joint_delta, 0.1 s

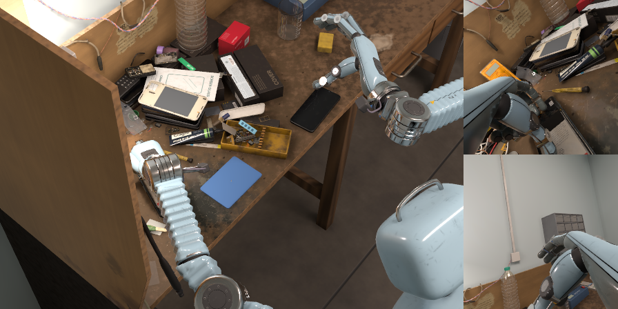R joints 136 93 -67 132 44 -98 125, 607 -239 1133, 81 26 -53, 52 -74 43, 108, tips 16 23 126, 25 155 127, 7 155 127, -11 156 122, -28 156 103. L joints 104 35 -47 47 66 -62 4, 850 33 788, -8 4 -100, -89 44 8, 68, tips 16 -47 128, 26 -131 127, 7 -131 127, -9 -63 72, -21 -61 62. Torso joints 122. Camera 79 683 2145, 39 -47 -79, -77 -64 0

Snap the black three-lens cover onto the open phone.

R500500500499500500500500 L497500499502499501501499t500500500i500500500m500500500r500500500l501500500
